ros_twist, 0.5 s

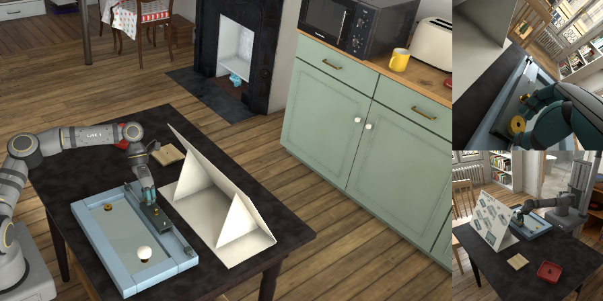R 517 -13 822, 1 0 -100, -20 -98 0, 24, tips 6 20 104, 21 57 105, 5 57 105. Base. Camera 5 -1025 1851, 50 63 -59, 81 -58 8

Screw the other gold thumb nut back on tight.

twist: {linear: {x: -0.092, y: 0.075, z: -0.007}, angular: {x: -0.01, y: -0.01, z: 1.61}}
gripper: {position: 0.036}
thumb: {thumb_x: 0.008, thumb_y: -0.007, thumb_z: 0.000}
index: {index_x: 0.000, index_y: 0.007, index_z: 0.000}
middle: {middle_x: 0.000, middle_y: 0.007, middle_z: 0.000}
cmd_vel: {linear: {x: 0.000, y: 0.000}, angular: {z: 0.000}}
